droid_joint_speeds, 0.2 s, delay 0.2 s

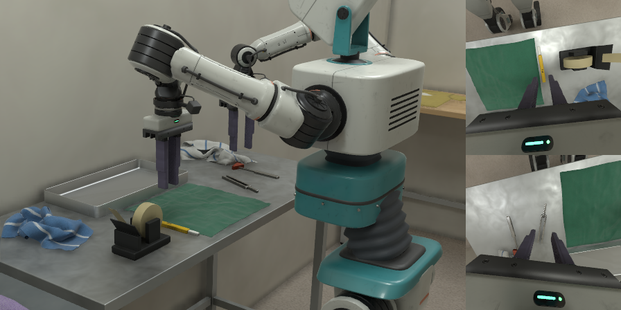R joints 123 33 -127 100 -64 70 -108, 465 -178 943, 0 0 -100, 32 95 0, 43. L joints 125 42 -125 112 -69 72 -121, 420 202 941, -1 0 -100, -2 100 0, 29. Torso joints 335. Base. Camera -536 1354 1446, 53 -80 -28, -82 -57 3

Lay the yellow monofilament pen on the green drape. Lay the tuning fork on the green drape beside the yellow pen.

[-0.18, -0.03, -0.07, -0.02, -0.15, -0.17, 0.04, 0.67, -0.21, -0.02, -0.04, -0.01, -0.20, -0.14, 0.07, 0.78, 0.002, 0.000, 0.000, 0.00]
